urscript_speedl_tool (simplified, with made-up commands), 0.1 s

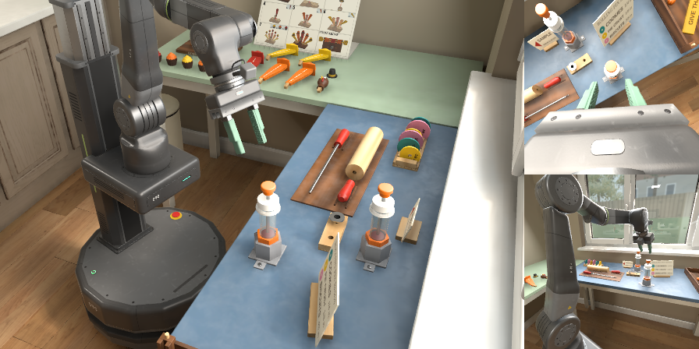R -25 575 910, 32 88 -35, -74 1 -67, 50. Camera 852, 0 58 81, 100 0 0

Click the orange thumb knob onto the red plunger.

speedl(in_tool([-0.026, 0.003, -0.049, 0.00, 0.00, 0.00]), a=5)
rq_move(140)
